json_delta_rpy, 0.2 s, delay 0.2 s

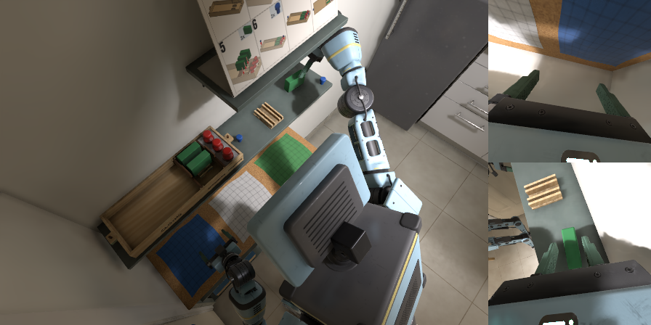R 546 -557 1158, 20 53 -82, 94 -34 1, 46. L 501 140 856, 80 -17 -57, 20 98 -1, 110. Base. Camera 253 212 1978, 27 -35 -90, -84 -54 -4

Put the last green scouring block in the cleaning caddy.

{"right": {"position": {"x": -0.3, "y": 1.3, "z": -10.5}, "grip": 0.40}}
